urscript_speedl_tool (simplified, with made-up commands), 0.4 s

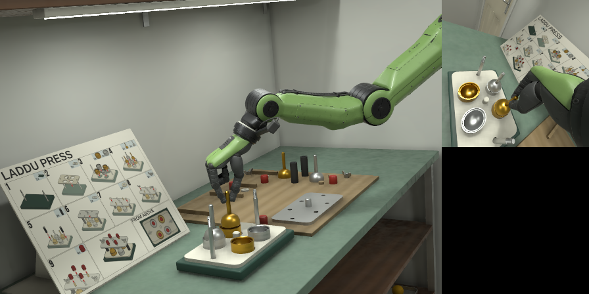R -26 400 1344, -1 100 -1, -98 -1 -20, 0, tips 16 36 124, 17 55 126, 6 45 62, -10 43 56. Base. Camera 521, -2 21 98, 100 10 0

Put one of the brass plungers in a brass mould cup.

speedl(in_tool([-0.001, 0.000, 0.020, 0.00, 0.00, 0.00]), a=5)
rq_move(255)
set_thumb([0.000, 0.000, 0.000])
set_index([0.000, 0.000, 0.000])
set_middle([0.000, 0.000, 0.000])
set_ring([0.000, 0.000, 0.000])
set_base([0.000, 0.000, 0.000])
